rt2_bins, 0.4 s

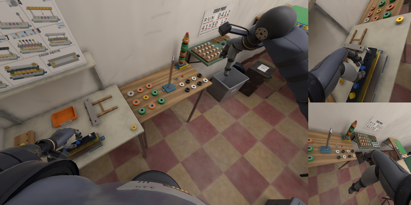R 600 -197 1188, 0 0 -100, 100 0 0, 96, tips 15 -12 123, 21 106 124, 4 106 125, -13 107 122, -28 104 102. L 243 429 902, 1 4 -100, -100 -5 -1, 19, tips 14 -30 124, 24 -64 125, 6 -64 125, -10 -41 61, -21 -39 56. Base. Camera 121 13 1521, 57 10 -82, 18 -98 0

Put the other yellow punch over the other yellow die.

0 128 128 128 128 128 128 0 128 128 128 128 128 128 128 128 128 128 128 128 128 128 128 123 181 143 126 130 139 183 129 132 128 128 125 128 128 125 128 128 128 130 128 128 130 128 128 128
